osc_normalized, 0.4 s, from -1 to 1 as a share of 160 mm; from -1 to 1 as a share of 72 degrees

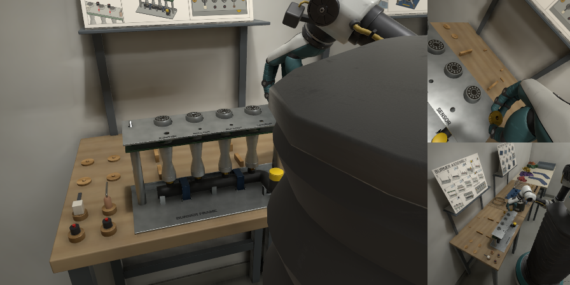R 363 -281 193, 1 0 -100, 98 -21 1, 19, tips 13 30 124, 24 64 125, 6 64 125, -9 41 58, -21 41 52. Base. Camera 52 248 393, 62 -65 -44, -73 -68 -2

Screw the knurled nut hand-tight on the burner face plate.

[0.001, -0.003, -0.006, 0.004, 0.005, 0.000, 0.48, -0.010, -0.046, 0.007, 0.003, 0.030, 0.006, -0.002, 0.040, 0.008, 0.000, -0.008, 0.008, 0.000, 0.000, 0.000, 0.000, 0.000, 0.000]
